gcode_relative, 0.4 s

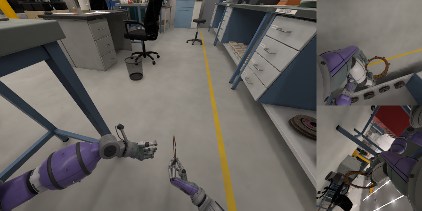R 478 -19 336, 95 32 3, -32 94 6, 0, tips 14 39 124, 24 49 125, 5 52 125, -10 43 56. L 500 74 398, 42 -91 -7, 3 -6 100, 19, tips 17 -24 107, 17 -71 108, 6 -43 74, -10 -40 66. Base. Head 14 45. Camera 285 20 894, 69 17 -70, 24 -97 0

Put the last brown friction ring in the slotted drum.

T1 G91 G1 X0.0 Y0.0 Z0.0 A0.0 B0.0 C0.0 S0.1
T2 G91 G1 X0.0 Y0.0 Z0.0 A0.0 B0.0 C0.0 S18.7
M100 (base) 0.0 -27.3 0.0
